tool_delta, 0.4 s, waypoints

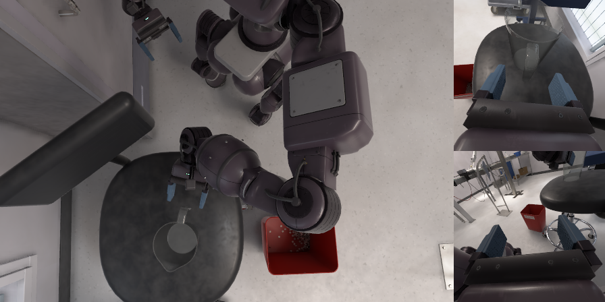R -194 867 459, 55 7 -83, -83 6 -55, 94. L -113 854 -3, -19 47 -86, -98 1 22, 80. Camera 1695, 0 99 15, 100 0 0

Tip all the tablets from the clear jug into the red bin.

R500500500 L544500439500500500514
